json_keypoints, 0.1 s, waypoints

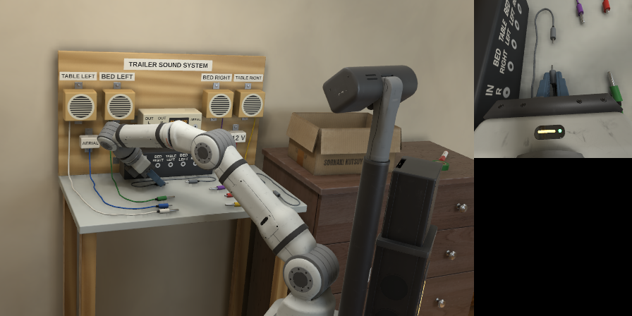R 648 -230 17, -43 -56 -71, -79 61 0, 12. Base. Camera -257 1293 686, 37 -88 -31, -91 -41 9
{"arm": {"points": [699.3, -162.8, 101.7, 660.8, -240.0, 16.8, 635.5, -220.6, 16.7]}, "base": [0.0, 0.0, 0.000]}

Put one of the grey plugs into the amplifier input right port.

{"arm": {"points": [695.9, -158.8, 125.0, 652.9, -232.5, 40.0, 636.7, -220.1, 39.9]}, "base": [0.1, 0.0, 0.000]}
